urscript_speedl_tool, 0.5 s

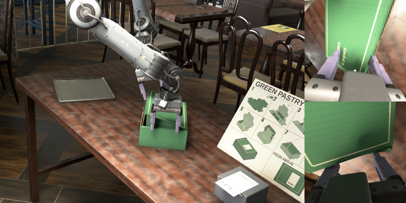R 106 668 1206, 0 100 1, 100 0 -6, 80. L 66 617 1380, 34 94 -3, -94 34 5, 71. Base. Camera 1545, 4 43 90, 100 -9 0

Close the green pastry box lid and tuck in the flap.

speedl(in_tool([0.000, 0.000, 0.000, 0.00, 0.00, 0.00]), a=5) # right
rq_move(37) # right
speedl(in_tool([0.000, 0.024, 0.019, -0.05, 0.00, 0.00]), a=5) # left
rq_move(55) # left
set_base([0.000, 0.000, 0.000])
